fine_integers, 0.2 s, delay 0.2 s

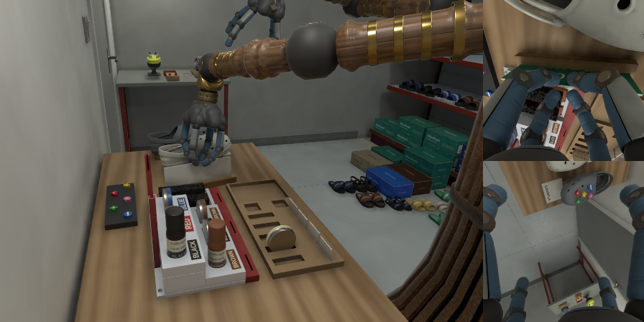R 591 -476 414, 37 -17 -91, 67 -63 39, 195, tips 0 -110 179, 109 0 179, 0 109 179, -109 0 179. L 748 -226 92, 14 18 -97, -31 -93 -21, 22, tips 0 21 179, 21 0 179, 0 -21 179, -21 0 179. Camera 646 774 531, -3 -91 -40, -100 2 3
59099,-47570,41433,25608,11424,3955,19540,0,-10961,17892,10942,2,17898,0,10942,17897,-10940,2,17898,74806,-22611,9216,-28987,4842,-1612,2200,0,2101,17916,2088,13,17889,-16,-2058,17879,-2073,12,17875

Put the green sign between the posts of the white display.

59127,-47489,41453,25602,11430,3952,19540,0,-10956,17894,10935,2,17900,0,10936,17900,-10936,2,17900,74789,-22576,7472,-28968,4837,-1645,1114,0,1502,17916,1588,13,17889,-17,-1558,17879,-1573,12,17875
